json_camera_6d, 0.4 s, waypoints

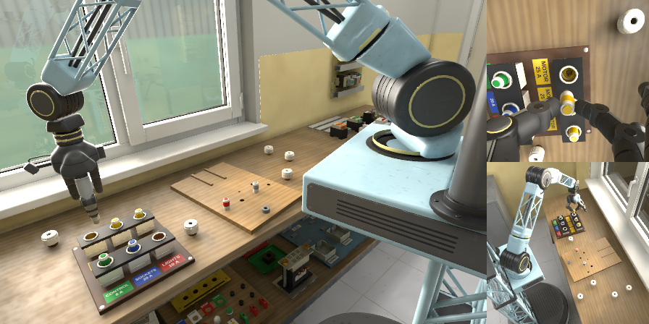R -395 113 762, 6 91 41, -53 -32 79, 16, tips 0 -21 175, 30 98 176, 0 18 178, -30 98 175. Camera 544, -5 -91 -41
{"arm": {"position": [-0.395, 0.113, 0.762], "rotation": [-0.848, 0.263, -0.459, -0.526, -0.323, 0.787], "gripper": 0.016, "thumb": [0.000, -0.021, 0.175], "index": [0.030, 0.098, 0.176], "middle": [0.000, 0.018, 0.178], "ring": [-0.030, 0.098, 0.175]}}

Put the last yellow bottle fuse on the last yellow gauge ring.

{"arm": {"position": [-0.416, 0.126, 0.753], "rotation": [-0.849, 0.256, -0.462, -0.526, -0.326, 0.786], "gripper": 0.001, "thumb": [0.000, -0.014, 0.173], "index": [0.030, 0.098, 0.176], "middle": [0.000, 0.006, 0.173], "ring": [-0.030, 0.098, 0.175]}}
